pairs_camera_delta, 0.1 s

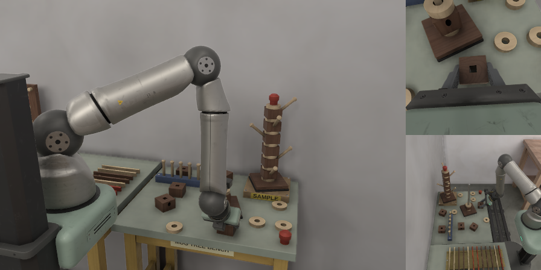R 79 285 1158, 23 47 85, 94 11 -32, 54. Base. Camera 1391, 1 -95 -32

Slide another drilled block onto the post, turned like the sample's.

position x=+0 y=-2 z=-1 grip=-10 | base forward=+0 left=+0 turn_left=+0.0
